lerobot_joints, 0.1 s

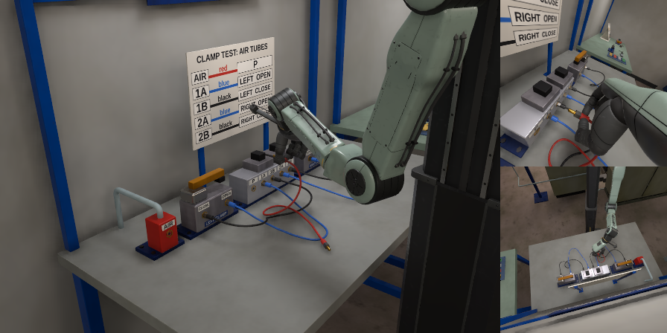R joints 94 12 99 -28 -84 70, -42 -561 159, 10 -24 -96, -95 -30 -3, 0, tips 22 42 128, 25 68 130, 8 54 76, -13 51 67. Torso joints 829. Base. Camera 777 468 689, -52 -77 -38, -82 57 -2
{"j1.pos": 94.3, "j2.pos": 11.7, "j3.pos": 99.0, "j4.pos": -27.6, "j5.pos": -84.1, "j6.pos": 69.8, "grip.pos": 0, "thumb_x.pos": 22.4, "thumb_y.pos": 41.9, "thumb_z.pos": 127.7, "index_x.pos": 24.7, "index_y.pos": 67.6, "index_z.pos": 130.0, "middle_x.pos": 8.4, "middle_y.pos": 54.0, "middle_z.pos": 75.6, "ring_x.pos": -13.4, "ring_y.pos": 51.5, "ring_z.pos": 67.0, "t1.pos": 829.4, "forward.pos": 0.0, "left.pos": 0.0, "turn_left.pos": 0.0}

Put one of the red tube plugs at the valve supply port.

{"j1.pos": 91.4, "j2.pos": 11.9, "j3.pos": 91.9, "j4.pos": -31.8, "j5.pos": -83.0, "j6.pos": 75.7, "grip.pos": 0, "thumb_x.pos": 24.6, "thumb_y.pos": 56.0, "thumb_z.pos": 120.7, "index_x.pos": 27.7, "index_y.pos": 53.6, "index_z.pos": 122.0, "middle_x.pos": 8.4, "middle_y.pos": 53.6, "middle_z.pos": 75.9, "ring_x.pos": -13.4, "ring_y.pos": 51.5, "ring_z.pos": 66.9, "t1.pos": 829.4, "forward.pos": 0.2, "left.pos": 0.0, "turn_left.pos": 0.0}
